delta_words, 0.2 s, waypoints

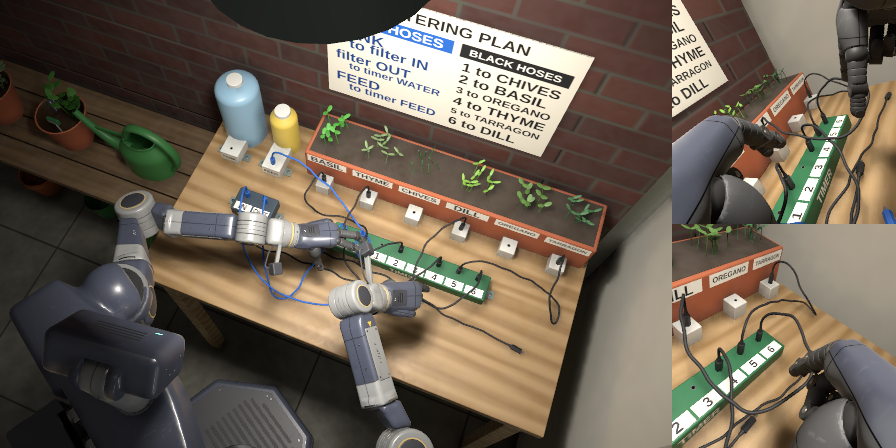R 128 1335 459, 2 93 37, 100 0 -4, 71, tips 15 -12 123, 15 105 124, 6 44 74, -10 40 66, -21 39 60. L -8 1354 544, 46 87 -14, -87 42 -24, 96, tips 15 13 123, 24 -105 125, 6 -106 126, -10 -40 66, -21 -39 59. Base. Camera 2372, -1 91 42, 100 2 0

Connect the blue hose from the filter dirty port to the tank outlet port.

R left 1 down 1 ccw 2 close 4t500506501i500494501m500500500r500500500l500500500 L left 1 tipaway 0t500493501i500504501m500504500r500500500l500500500 B500500500
